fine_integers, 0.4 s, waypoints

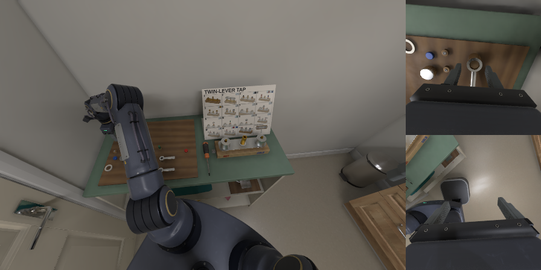R 331 -349 1287, 0 0 -100, 0 -100 0, 110. L 296 699 932, -1 4 -100, 86 51 1, 54. Base. Head 25 52. Camera 40 34 1584, 56 26 -78, 43 -90 0
33125,-34909,128691,-31410,19,26,11000,29551,69873,93176,-15423,-27015,-371,5418,0,0,0,4419,9012

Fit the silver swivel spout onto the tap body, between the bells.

33136,-34905,128691,-31401,20,9,11000,29501,70490,89373,-15363,-26902,-318,5418,5,-5,-4,4417,9012
